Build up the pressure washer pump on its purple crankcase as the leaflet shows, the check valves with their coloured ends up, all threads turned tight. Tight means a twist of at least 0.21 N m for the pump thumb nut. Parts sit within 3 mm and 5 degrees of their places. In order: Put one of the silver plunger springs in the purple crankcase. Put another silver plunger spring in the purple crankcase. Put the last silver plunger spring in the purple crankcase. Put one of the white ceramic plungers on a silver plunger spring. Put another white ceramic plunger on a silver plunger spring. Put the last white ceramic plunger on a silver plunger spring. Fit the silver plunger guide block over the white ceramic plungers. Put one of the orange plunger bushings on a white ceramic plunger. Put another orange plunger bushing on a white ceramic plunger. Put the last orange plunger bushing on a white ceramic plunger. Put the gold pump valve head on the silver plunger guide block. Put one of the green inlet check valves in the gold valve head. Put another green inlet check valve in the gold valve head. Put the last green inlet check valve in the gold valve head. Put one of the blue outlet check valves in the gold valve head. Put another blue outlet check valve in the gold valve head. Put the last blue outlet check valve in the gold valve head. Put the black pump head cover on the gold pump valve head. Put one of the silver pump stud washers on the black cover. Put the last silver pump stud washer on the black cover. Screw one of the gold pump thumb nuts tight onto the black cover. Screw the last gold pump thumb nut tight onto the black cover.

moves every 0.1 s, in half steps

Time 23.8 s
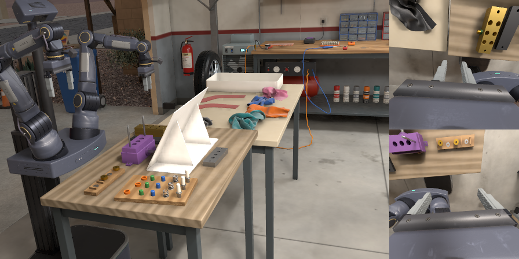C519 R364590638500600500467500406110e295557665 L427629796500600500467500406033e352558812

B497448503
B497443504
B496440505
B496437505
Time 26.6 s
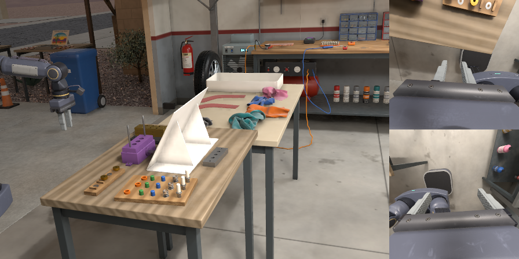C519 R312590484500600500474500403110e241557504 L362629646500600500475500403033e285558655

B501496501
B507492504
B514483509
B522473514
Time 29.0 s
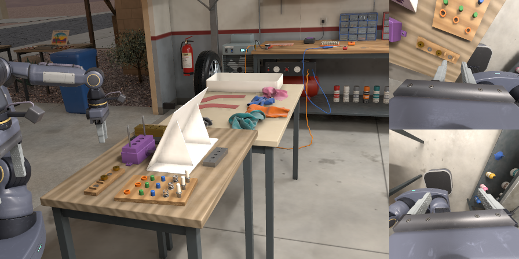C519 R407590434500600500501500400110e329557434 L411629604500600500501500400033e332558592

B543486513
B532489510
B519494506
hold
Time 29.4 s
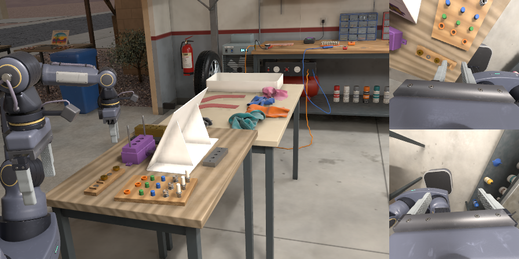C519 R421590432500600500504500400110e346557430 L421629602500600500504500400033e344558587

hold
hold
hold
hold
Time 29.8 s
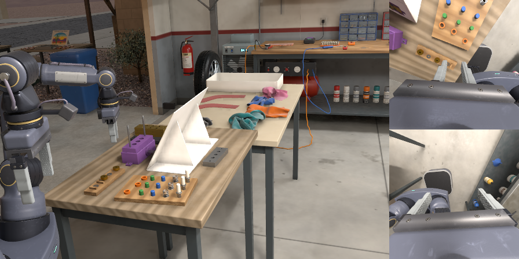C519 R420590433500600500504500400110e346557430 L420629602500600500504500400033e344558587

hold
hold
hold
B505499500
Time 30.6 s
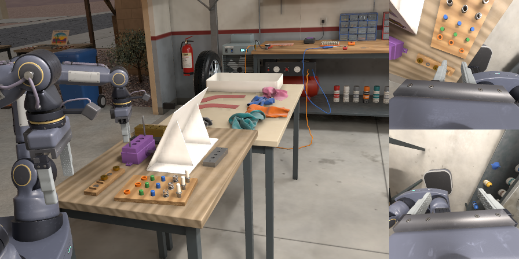C519 R434590431500600500503500400110e358557428 L435629600500600500504500400033e356558586

B557491499
B559490499
B556490499
B551491499
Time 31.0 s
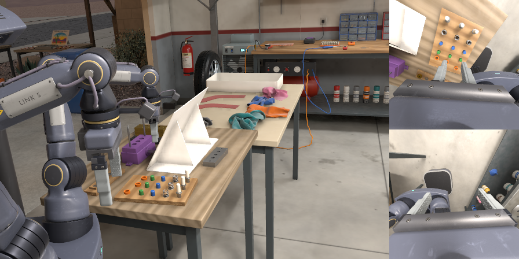C519 R460590427500600500503500400110e383557425 L461629597500600500503500400033e382558583

B543493500
B531495500
B517497500
hold
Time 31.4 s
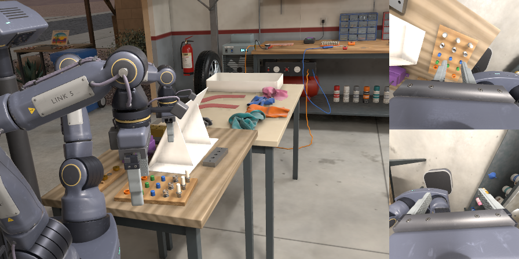C519 R471590425499600500503500400110e397557423 L473629595500600500503500400033e396558581

hold
hold
hold
hold
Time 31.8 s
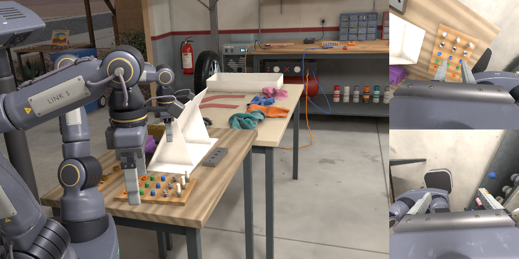C519 R470590426500600500503500400110e396557423 L471629596500600500503500400033e396558581

hold
hold
L501518505
L501540514
L502564524
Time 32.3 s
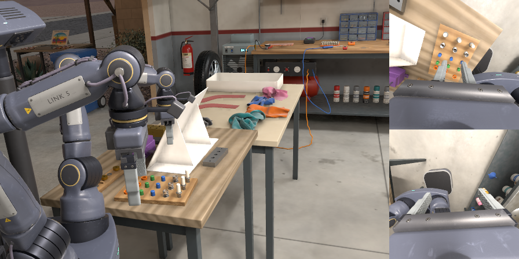C519 R470590426500600500503500400110e396557423 L471633597500600500503500400033e397558580

L502580532
L502594536
L502598536
L501592533
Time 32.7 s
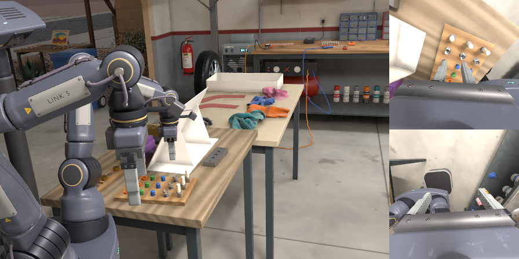C519 R470590426500600500503500400110e396557423 L472653605500600500503500400033e408557578

L501576526
L500558516
L500536507
L501518503
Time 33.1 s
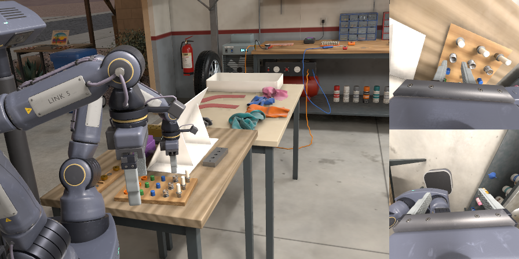C519 R470590426500600500503500400110e396557423 L471666609500600500503500400033e418559578

hold
hold
hold
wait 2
L502498497
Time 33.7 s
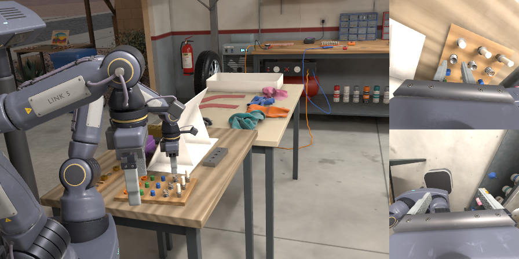C519 R470590426500600500503500400110e396557423 L472667609500600500503500400033e419559579

hold
hold
hold
L500514500
L499526502
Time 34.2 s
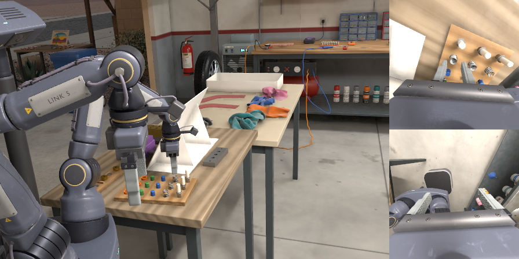C519 R470590426500600500503500400110e396557423 L472668609500600500503500400033e420559579

L500530500
L501526498
L499520497
L499512497
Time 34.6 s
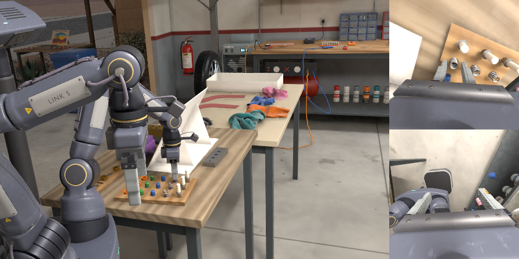C519 R470590426500600500503500400110e396557423 L472674610500600500503500400033e424561579

L499506497
hold
hold
L501498498500500500467
hold
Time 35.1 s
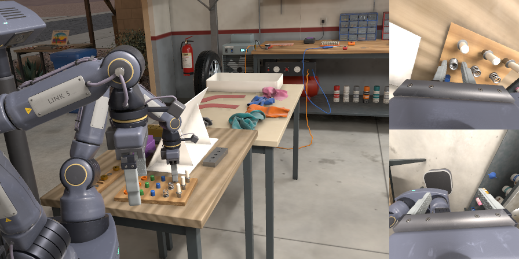C519 R470590426500600500503500400110e396557423 L472674609500600500503500400033e425561579

L501500498
hold
hold
hold
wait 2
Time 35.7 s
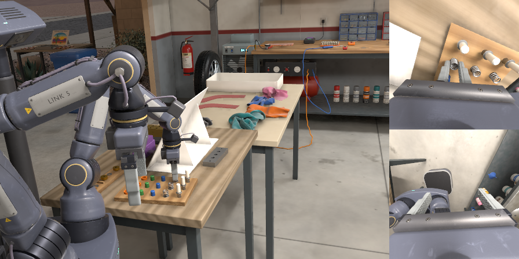C519 R470590426500600500503500400110e396557423 L472674609500600500503500400020e425561579

L498480499
L491458499
L468448499
L440448504
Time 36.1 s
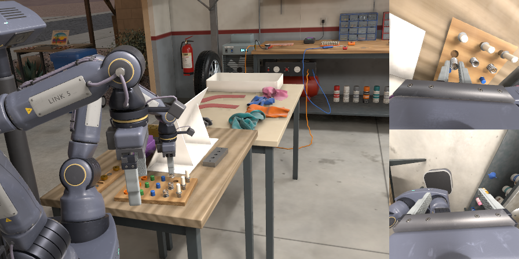C519 R470590426500600500503500400110e396557423 L467666610501600500503500400020e417559579

L411452512
L392456524
L393462543
L399466563
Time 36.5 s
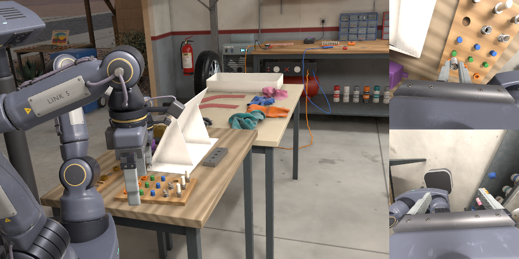C519 R470590426500600500503500400110e397557423 L445657617501600500503499400020e391558579

L418470586
L439474603
L463480617
L480484623
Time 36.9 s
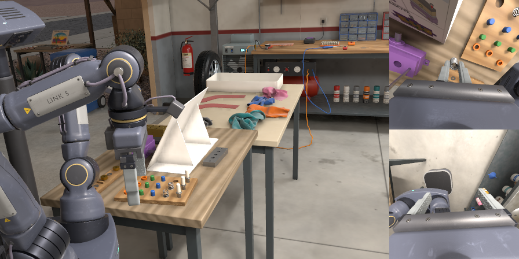C519 R470590426500600500503500400110e396557423 L432652640501600499503499400020e396557579

L492486623
L498490629
L498498629
L493504624
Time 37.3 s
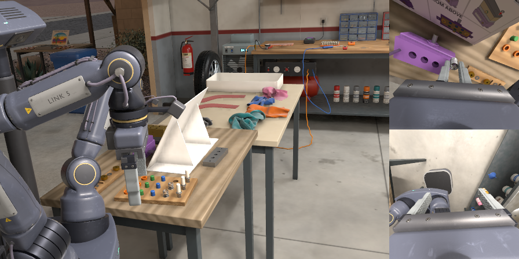C519 R470590426500600500503500400110e396557423 L431650669500600499503499400020e426567591

L486510610
L479514594
L479522567
L485524537
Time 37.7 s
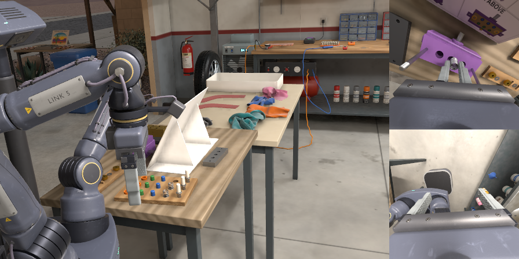C519 R470590426500600500503500400110e396557423 L426655687500600499503499400020e430583609

L494514515
hold
hold
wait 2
L500500496
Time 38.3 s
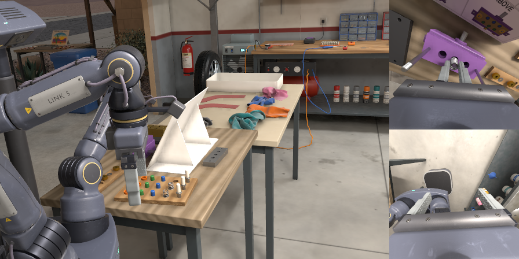C519 R470590426500600500503500400110e396557423 L426656688500600500503500400020e429585611

L499502495
L500506496
L501508498e508508502
L501510498
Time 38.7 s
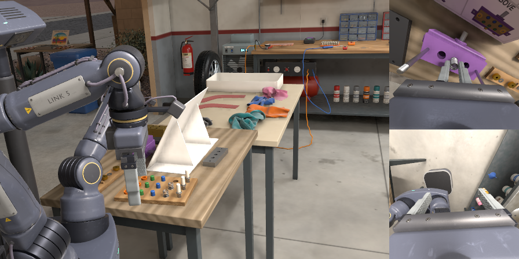C519 R470590426500600500503500400110e396557423 L426657688500600500503500400020e430585611

L499510497
L499510497
L501510498
L501510498
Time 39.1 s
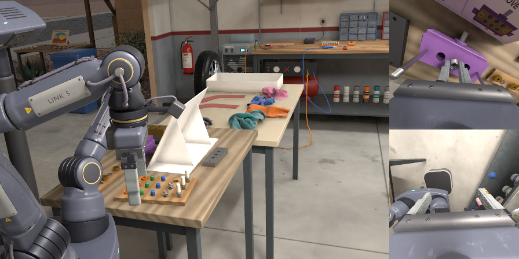C519 R470590426500600500503500400110e396557423 L426660688500600500503500400020e431586611

L499508497
L499508497
L501508498500500500513
L501506498
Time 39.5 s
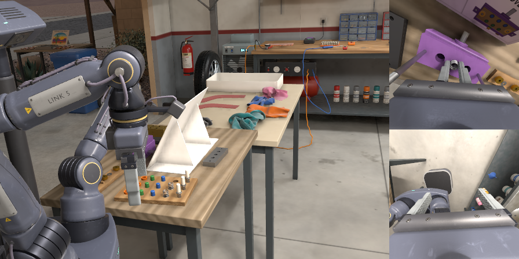C519 R470590426500600500503500400110e396557423 L426662688500600500503499400020e431586611

hold
hold
hold
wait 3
L500476496
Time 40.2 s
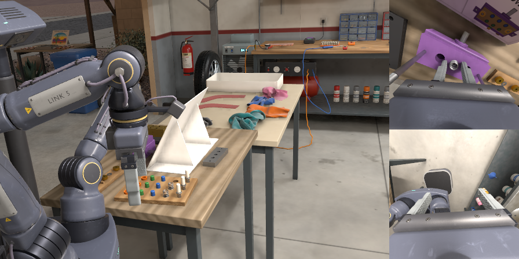C519 R470590426500600500503500400110e396557423 L426662688500600500503500400033e431586611

L503452490
L512438472502498501500
L522440448500494500500
L533454417500492500500
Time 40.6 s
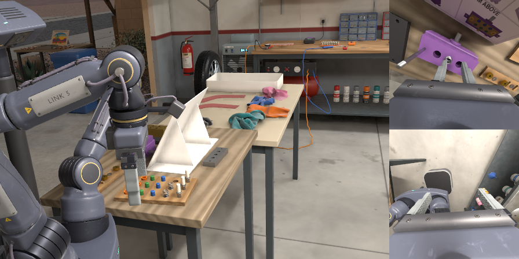C519 R470590426500600500503500400110e396557423 L428651682500600500505500400033e430578605

L539470393500490500500e489426409
L542486378500488500500
L540500379500486500500
L539510376499486502500
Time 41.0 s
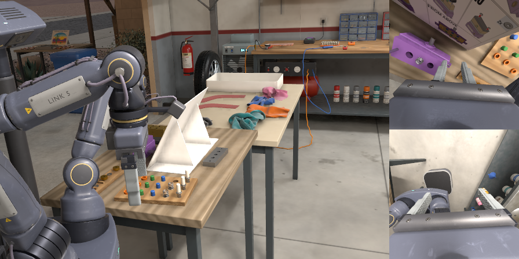C519 R470590426500600500503500400110e397557423 L437648658501600501514501401033e423562585

L540516379497484501500
L542520378498484499500
L544524380500484500500
L548526384499484502500
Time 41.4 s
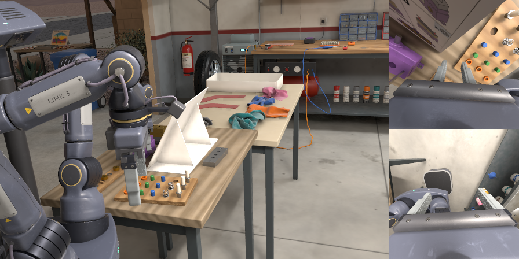C519 R470590426500600500503500400110e397557423 L446652632501600500525500403033e400557579

L552528386499484502500
L556532391500484500500
L559536393498486499500
L560536408498488499500
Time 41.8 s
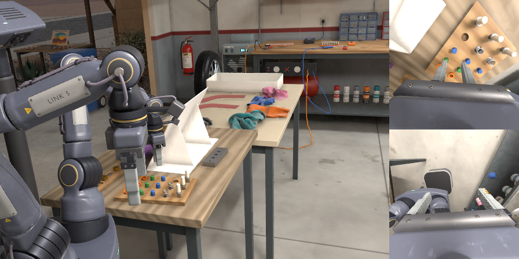C519 R470590426500600500503500400110e396557423 L458659609500600500536500407033e399557580

L558536418500490500500
L544530442500494500500
L529524464498496499500
L515512483
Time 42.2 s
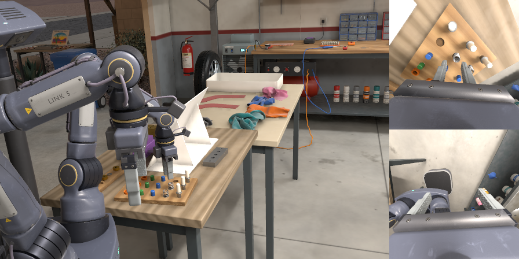C519 R470590426500600500503500400110e396557423 L467666596500600500541500409033e412556574

hold
hold
hold
hold
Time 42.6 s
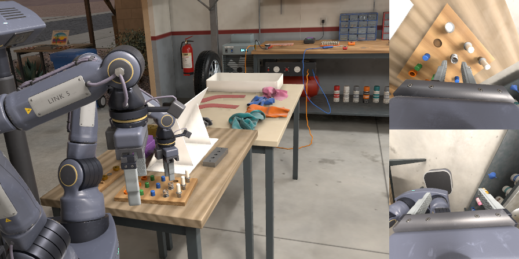C519 R470590426500600500503500400110e396557423 L468667595500600500541500409033e413556574

L501514498
L501526498
L501530498
L501526498
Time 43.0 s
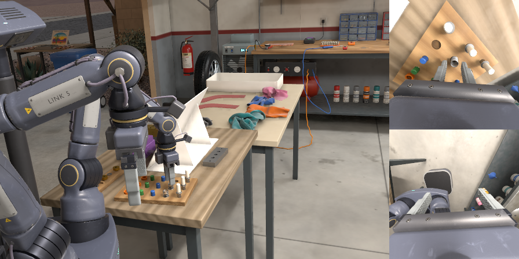C519 R470590426500600500503500400110e396557423 L468672595500600500541500409033e418557573

L499520497
L501512498
L501506498
hold
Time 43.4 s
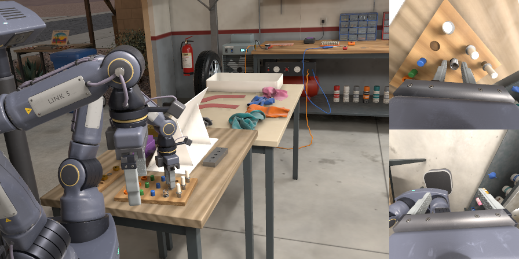C519 R470590426500600500503500400110e396557423 L468675595500600500541500409033e421558572

hold
L501498498500500500467
L501500498
hold
hold
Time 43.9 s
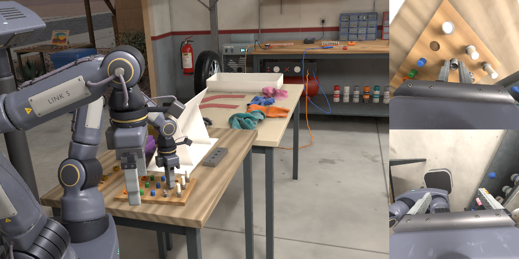C519 R470590426500600500503500400110e396557423 L468675595500600500541500409021e421558573

hold
hold
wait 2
L499476497
L497450501
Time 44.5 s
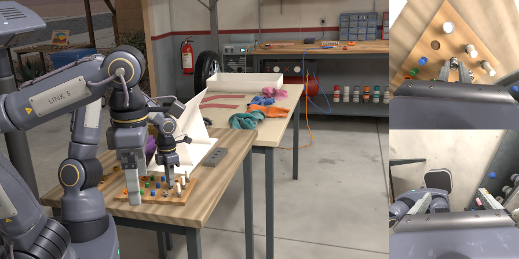C519 R470590426500600500503500400110e396557423 L468671595500600500541500409020e419557573

L494426510500498500500
L487408525500496500500
L477406547502494501500
L470410566502492501500
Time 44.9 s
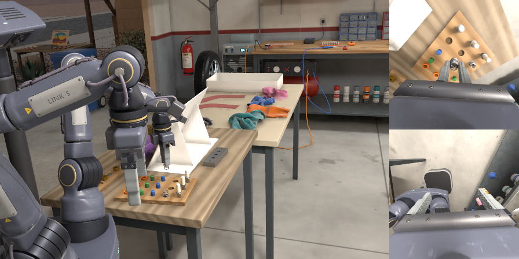C519 R470590426500600500503500400110e397557423 L464652603501600500544500410020e400557579

L464424583499490502500
L460440595499488502500e468508514
L458452601502486501500
L458462605502486501500
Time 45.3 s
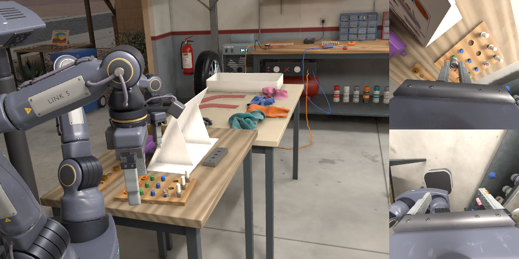C519 R470590426500600500503500400110e396557423 L455640624501600499552499415020e392559583

L458472610502486501500
L455480611502486501500
L456490604502486501500
L456498602502486501500
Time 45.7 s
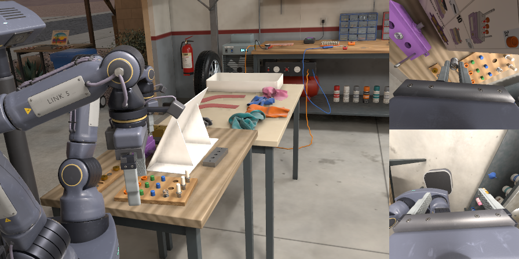C519 R470590426500600500503500400110e396557423 L445636647500600499561500421020e412557577

L449508600502486501500
L441516602501486498500
L436530595501488498500
L431542589502488501500
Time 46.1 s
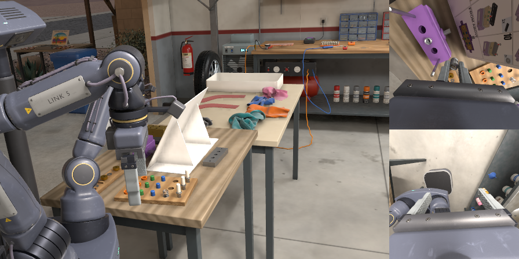C519 R470590426500600500503500400110e396557423 L432641669500600499568499427020e429567590

L439554571502488501500
L450562552503490499500
L468556530503494499500e511536539
L484544511502496501500
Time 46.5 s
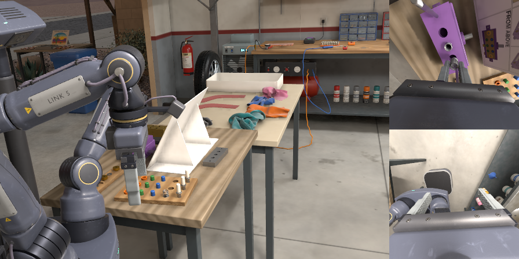C519 R470590426500600500503500400110e396557423 L423654679500600500572500431020e432577602

L495526501
hold
hold
hold
L501500498
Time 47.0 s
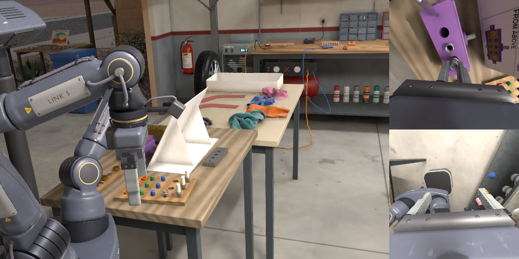C519 R470590426500600500503500400110e396557423 L423656679500600500573500431020e433579603

L501504498
L499508497
L499508497
L502508497
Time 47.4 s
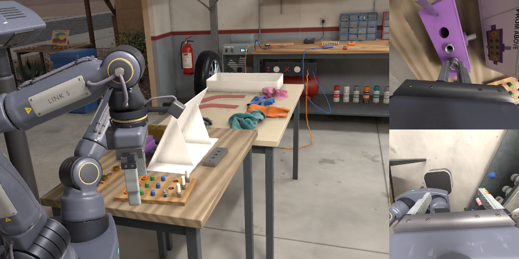C519 R470590426500600500503500400110e396557423 L423657679500600500573500431020e433579604

L502508497
L501508498
L501508498
L501510498
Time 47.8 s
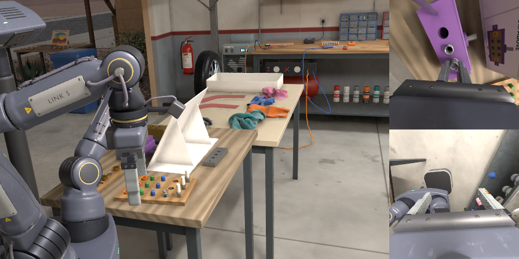C519 R470590426500600500503500400110e396557423 L423660679500600500573500432020e433580604

L501508498
L499508497
L499508497
L501506498500500500513
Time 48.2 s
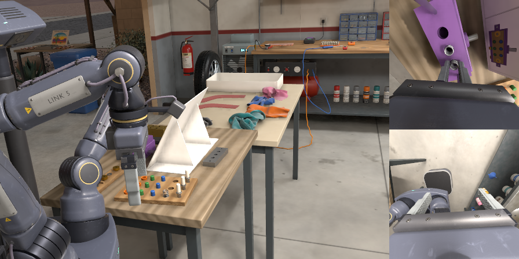C519 R470590426500600500503500400110e396557423 L423662679500600500573500432020e434580605

L502504497
hold
hold
hold
hold
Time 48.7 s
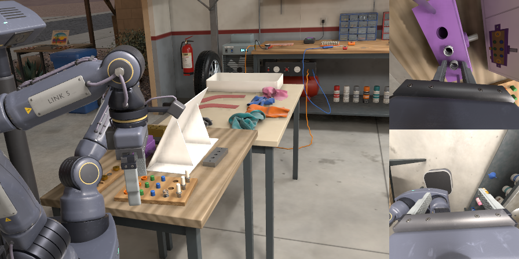C519 R470590426500600500503500400110e396557423 L423662679500600500573500432033e434581605

L501474498
L502448497500498500500
L508420491500492500500
L517404482500488500500
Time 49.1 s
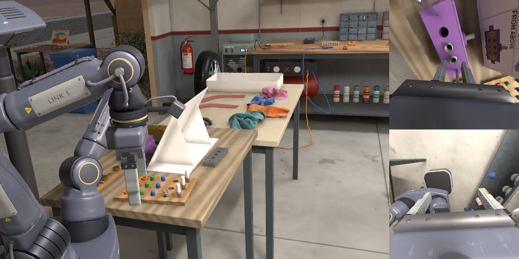C519 R470590426500600500503500400110e396557423 L423653679500600500575500433033e432577602

L537398466500482500500e497466459
L551406449500474500500
L564428429500468500500
L567450412498464499500
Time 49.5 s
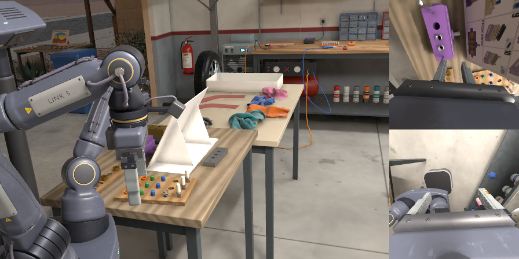C519 R470590426500600500503500400110e396557423 L434633669500600501586500448033e430568590

L563476398498460499500e448446427
L557494389499456502500e401446443
L548510389499454502500e365464476
L544520387498452499500
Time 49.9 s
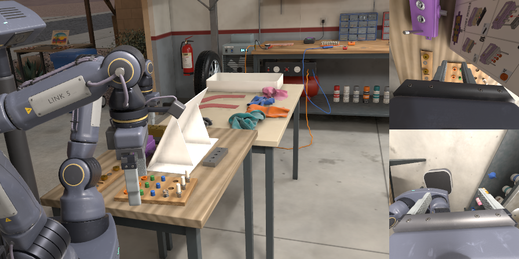C519 R470590426500600500503500400110e397557423 L446631646500600500597500478033e410557578

L534528388500452500500
L532536384500450500500
L526540385500450500500
L526544385500450500500
